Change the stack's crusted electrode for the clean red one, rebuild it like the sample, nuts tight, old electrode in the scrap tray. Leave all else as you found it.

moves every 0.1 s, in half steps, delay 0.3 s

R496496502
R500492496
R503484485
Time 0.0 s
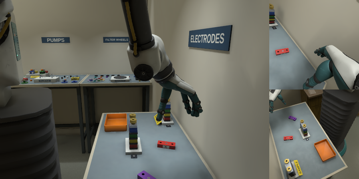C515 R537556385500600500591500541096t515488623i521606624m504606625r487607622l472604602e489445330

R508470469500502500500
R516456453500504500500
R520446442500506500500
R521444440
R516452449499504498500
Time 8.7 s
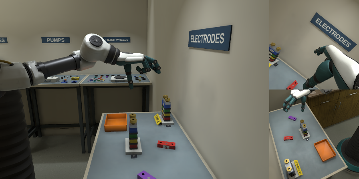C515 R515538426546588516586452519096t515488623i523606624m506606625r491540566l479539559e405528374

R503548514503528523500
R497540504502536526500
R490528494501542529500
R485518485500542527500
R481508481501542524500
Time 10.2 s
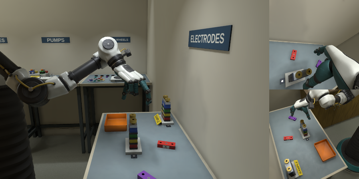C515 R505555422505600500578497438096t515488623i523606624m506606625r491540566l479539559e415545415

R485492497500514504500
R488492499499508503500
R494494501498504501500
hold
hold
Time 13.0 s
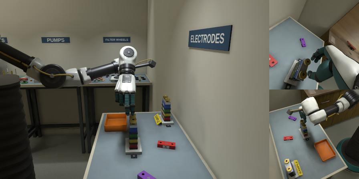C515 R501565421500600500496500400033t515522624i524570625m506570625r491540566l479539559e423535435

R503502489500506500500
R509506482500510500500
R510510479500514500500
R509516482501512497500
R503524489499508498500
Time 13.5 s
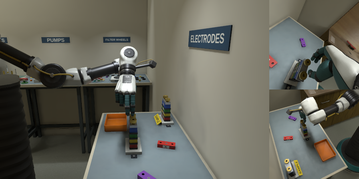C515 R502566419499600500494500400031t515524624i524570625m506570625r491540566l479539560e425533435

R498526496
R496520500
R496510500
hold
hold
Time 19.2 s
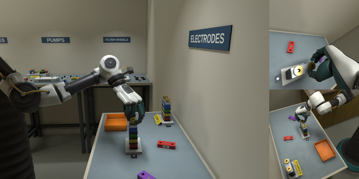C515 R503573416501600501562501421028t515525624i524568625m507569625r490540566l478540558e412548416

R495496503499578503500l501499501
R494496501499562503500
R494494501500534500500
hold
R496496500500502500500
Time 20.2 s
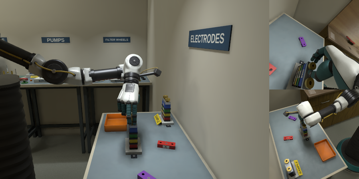C515 R503573416500600500486500401028t515525624i524568625m507569625r490540566l479539560e426530436

Rt500499500i500495500m500495500
Ri500499500m500498500
R496496500500494500500t500508498i500497499m500498499r500500499l500500499
R496496502500470500500t501515496i499496498m499497498r500500497l500500498
R496496502499444498500t501519495i499493498m499494498l501500497
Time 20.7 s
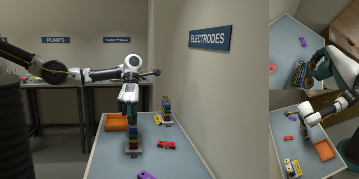C515 R503573416500600500488500401022t515526625i524563626m507564626r490540566l479539560e426531435

R497496499499420498500m499494498r500500497
R496494497499406498500t500515496i499492498r500500497l501501497
R496494497500396500500r500500497
R497496499500390500500r500500497l500500498
R497494499500388500500r500500497l500500498
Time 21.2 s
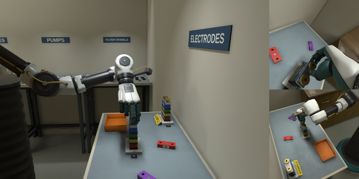C515 R503574416500600500539500408018t516530624i524563625m505563625r490540562l479539556e416545424

R497494499501388497500
R497494499502388499500r500501497l500501498
R497494499502390499500
R498494501502396499500
R498494501502408499500t498514495m501494497r499501499l500501499
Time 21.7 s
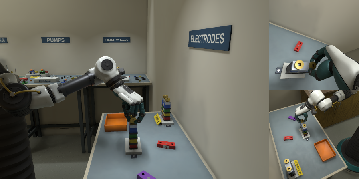C515 R503574416500600500596500472018t516530624i524563626m505563625r490540559l479540553e407548400

R498494501502416499500
R500494500502418499500
R499494498502420499500t499514496r500502499
R499494498500422500500
R499494498500422500500
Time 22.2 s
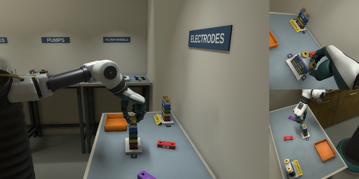C515 R503574416500600499584500554018t515530624i524563626m506564625r490542557l478541551e406533380

R499494498500422500500
R498494501502436499500
R496494502500464500500
R496494502500488500500
hold
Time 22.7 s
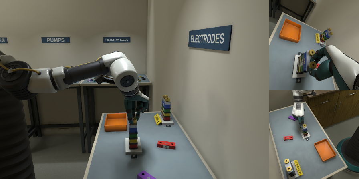C515 R503574416500600500531500595018t515530624i524563626m507564625r490543556l478541551e417529391

hold
R496494502500502500500t500511497i498493498m500495498
R496494502500510500500t500504499i499497499m500498499
R497494499497536499500t500499500i500501500m500501500
R497494499497562499500t500498500i500503500m500503500
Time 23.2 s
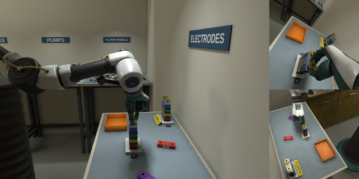C515 R503573416500600501522499598018t515530624i524563626m507564625r490543556l478541551e422527396

R496494497500576500500t500497500i500504500m500504500
R496496500503582501500
R495498503502582499500t500499500m500501500
R496498505502580499500
R498496505502580499500i500501500r500498503l500499502
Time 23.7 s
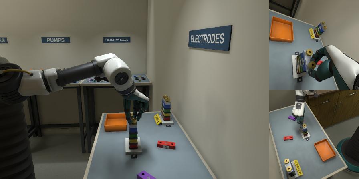C515 R503573416500600500567500574026t515526624i524567626m507568625r490543556l478541551e410530382

R497498504501588502500t500499500m500501500r500497504l501498505
R499498503501600502500r500498507l500499504
R499498503500608500500
R499498503500612500500r500499503l500500502
R498498501499614503500r500500502
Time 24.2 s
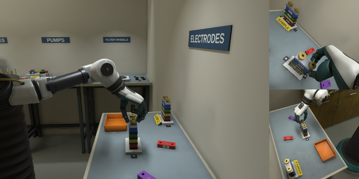C515 R503573416500600501600500507028t515526624i524568626m507568625r490540560l478540555e405540385

R498498501499612503500r500500502
R497500504499610503500r500500502l500500502
R496500502499610503500
R496496502499602503500r500500501
R495496503499588503500l501500501
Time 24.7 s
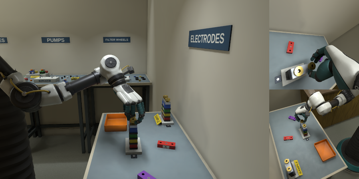C515 R504573416501600501561501421028t515525624i524569626m507569625r490540565l478540557e412548416

R495496503499578503500
R496496500499560503500
R496496500500532500500
R494496501
hold
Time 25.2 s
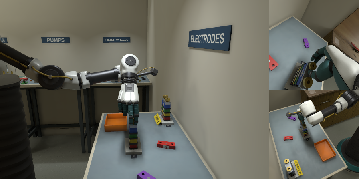C515 R504573416500600500490500400029t515525624i524569626m507569625r490540566l479540559e425532435

hold
R496496500500498500500t500504500i500494499m499496500
Rt500505500
R497496499500498500500i499494500m500496500
R497496499500498500500t500499500i499496500m500496500
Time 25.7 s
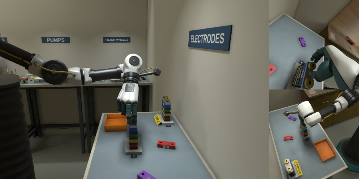C515 R503573416500600500486501401027t515526624i524567626m507568625r490540566l479540559e426531435

R497496499500496500500i500501500m500496500
R496496500500492500500m500495500
R496496502500472500500t501506499i500498500m500500499
R496496502500446500500t501512498i499494499m500498499r500500497l500500498
R496496502499422498500t500509498i499495499m500499499
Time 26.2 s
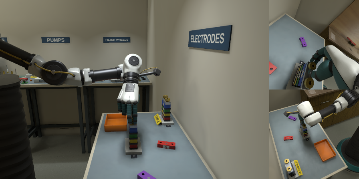C515 R503573416500600501490501401022t515526624i524563625m506562625r490540566l479540559e425532435

R497496499499406498500t500509498i499495499m500496499r500500497l501500497
R497496499499396498500t500511497i499494498m500495498r500500497
R497496499500390500500t500512497i499493498r500500497l501501498
R497496499500388500500t500514496i499493498m500495498r500500497l500500498
R497494499500388500500t500516495i499492497m500494497r500500497l500500498
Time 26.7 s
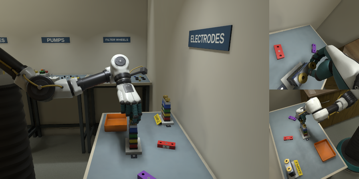C515 R503573416500600500555500416019t516528624i524562626m506562625r490540562l479540556e413547419

R496494500502388499500l500500498
R496494500502390499500t500515496r500501497l500501498
R496494500502396499500t499514496l500501498
R498494501502408499500
R498494501502416499500
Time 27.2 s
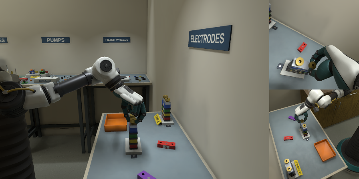C515 R503573416500600500600500501018t516530624i524563625m506563625r490540558l479540553e405542387

R497494499502420499500r500501499l500501499
R499494498500420500500
R499494498500422500500
R499494498500422500500t502513496m499492497r499502499
R499494498500422500500
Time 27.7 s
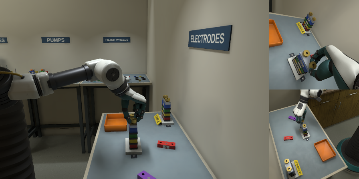C515 R503573416500600499571500570018t514530624i524563625m506564625r490541556l478542551e409531381

R497494499500436500500
R496494500501464502500
R496494500
Rt499511497m500495498
Rt499508498i498493498m501496499
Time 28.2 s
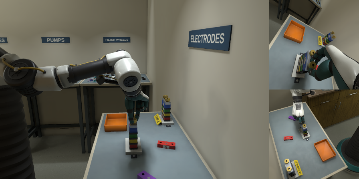C515 R504573416500600500522500597018t516530624i524563625m506563625r490543556l478542551e421527396

Rt499507499i499494499
R496494500499502498500t500503499i500498499m500498499
R496494500500508500500t501500500i500501500m499500500
R496496497500532500500t500498500i500503500m499503500
R497496499500560500500t500497500i500503500m500503500
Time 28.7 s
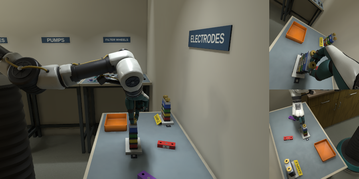C515 R504573416500600500522500597019t515529624i525563625m506563625r490543556l478542551e422527396

R496496500500576500500
R494494501502580499500
R495496503502582499500
R496496505502580499500
R498498505500582500500
